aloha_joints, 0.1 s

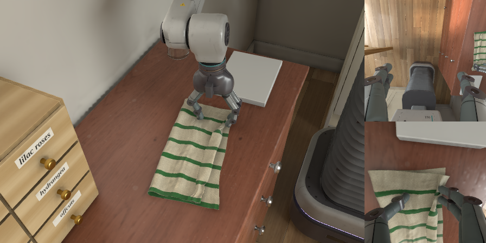R joints -30 91 37 103 -87 82 93, 478 -465 20, -2 7 -100, -18 98 7, 57, tips 0 -40 145, 12 34 147, -12 33 147. L joints 154 6 -109 78 140 -92 154, 564 -35 358, 0 0 -100, 0 -100 0, 126, tips 0 75 145, 12 -74 147, -12 -74 147. Torso joints 153. Camera 1054 -234 634, -61 -35 -71, -45 89 -4
[2.693, 0.102, -1.898, 1.353, 2.451, -1.605, 2.688, 1.00, 0.000, 0.075, 0.145, 0.012, -0.074, 0.147, -0.012, -0.074, 0.147, -0.529, 1.580, 0.648, 1.797, -1.523, 1.437, 1.616, 0.45, 0.000, -0.040, 0.145, 0.012, 0.034, 0.147, -0.012, 0.033, 0.147, 0.153]

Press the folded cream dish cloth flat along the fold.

[2.693, 0.102, -1.897, 1.352, 2.451, -1.605, 2.688, 1.00, 0.000, 0.075, 0.145, 0.012, -0.074, 0.147, -0.012, -0.074, 0.147, -0.530, 1.584, 0.644, 1.803, -1.519, 1.432, 1.623, 0.54, 0.000, -0.048, 0.145, 0.012, 0.039, 0.147, -0.012, 0.038, 0.147, 0.153]
